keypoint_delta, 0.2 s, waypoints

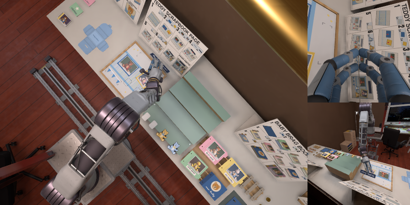R 1 1033 306, 8 55 83, 51 -74 44, 0, tips 18 -6 146, 18 7 146, -18 7 146, -18 -7 146. Base. Camera 1192, -1 100 6, 100 1 0

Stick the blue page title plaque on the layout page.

R465532520495507495500501500t500503499i500496498m500495498r500504498 B500500500
